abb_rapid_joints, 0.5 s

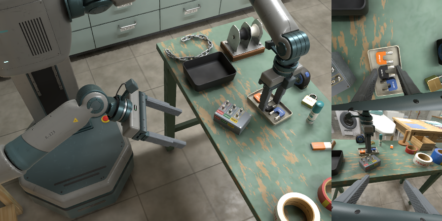R joints 70 -2 -79 105 42 -57 36, 506 339 126, 27 80 -54, 95 -32 0, 100. L joints -36 99 21 87 98 -74 8, 470 696 19, 0 -1 -100, -14 99 -1, 54. Torso joints 587. Camera 979 105 905, -56 23 -80, 38 92 0
T_ROB_R: MoveAbsJ [70.5,-1.7,-78.8,105.2,42.1,-57.1,36.3], vmax, fine, tool0;
T_ROB_R: g_MoveTo 99.9;
T_ROB_L: MoveAbsJ [-36.4,98.7,20.9,86.7,98.4,-74.3,7.9], vmax, fine, tool0;
T_ROB_L: g_MoveTo 54.3;
Set_torso [586.8];

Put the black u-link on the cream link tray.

T_ROB_R: MoveAbsJ [70.5,-1.7,-78.8,105.3,42.0,-57.1,36.4], vmax, fine, tool0;
T_ROB_L: MoveAbsJ [-31.2,96.6,21.0,89.1,94.9,-78.4,9.8], vmax, fine, tool0;
T_ROB_L: g_MoveTo 89.3;
